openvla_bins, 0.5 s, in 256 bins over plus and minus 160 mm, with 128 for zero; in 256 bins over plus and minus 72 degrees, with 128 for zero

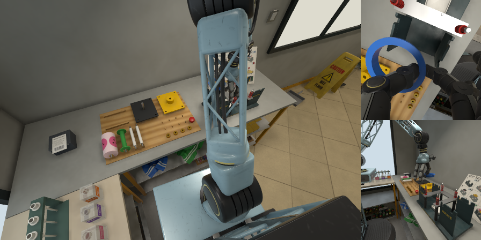R 258 -204 929, -6 48 87, 67 67 -32, 0, tips 0 -11 175, 30 95 176, 0 10 177, -30 95 177. Base. Head -19 53. Camera 888, 0 -60 -80

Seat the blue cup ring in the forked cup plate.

199 96 122 130 136 146 0 128 128 128 128 128 128 128 128 128 128 128 128 128 128 128 128 128
